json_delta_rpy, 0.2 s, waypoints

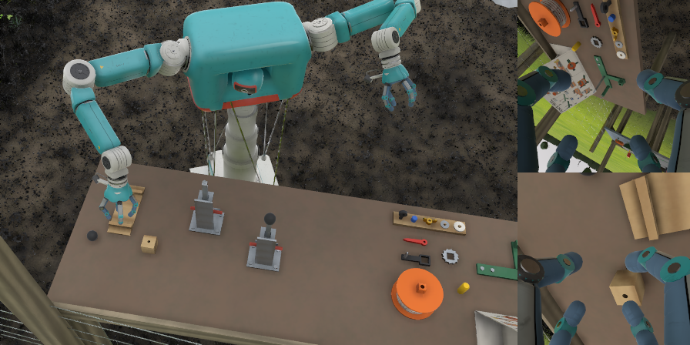R 482 -531 958, 35 -15 -92, 0 99 -16, 52, tips 0 -32 123, 32 0 123, 0 33 124, -33 0 123. L 406 431 1192, 68 19 -71, -68 -17 -71, 74, tips 0 44 123, 43 0 123, 0 -43 123, -43 0 123. Base. Camera 1385 -380 2458, -53 18 -83, 25 97 5

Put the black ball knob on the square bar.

{"right": {"position": {"x": -0.7, "y": -0.1, "z": 0.3}, "rotation": {"roll": -0.3, "pitch": -0.2, "yaw": 0.3}, "thumb": {"thumb_x": 0.0, "thumb_y": -0.1, "thumb_z": 0.0}, "index": {"index_x": 0.0, "index_y": 0.0, "index_z": -0.1}, "middle": {"middle_x": 0.0, "middle_y": 0.5, "middle_z": -0.1}, "ring": {"ring_x": -0.8, "ring_y": 0.0, "ring_z": -0.2}}, "left": {"position": {"x": -0.9, "y": -0.1, "z": 0.4}, "rotation": {"roll": 0.2, "pitch": -0.3, "yaw": -0.3}, "thumb": {"thumb_x": 0.0, "thumb_y": 0.2, "thumb_z": 0.0}, "index": {"index_x": 0.3, "index_y": 0.0, "index_z": 0.0}, "middle": {"middle_x": 0.0, "middle_y": -0.1, "middle_z": -0.1}, "ring": {"ring_x": 1.4, "ring_y": 0.0, "ring_z": 0.0}}, "base": {"forward": 29.7, "left": -0.1, "turn_left": 0.0}}
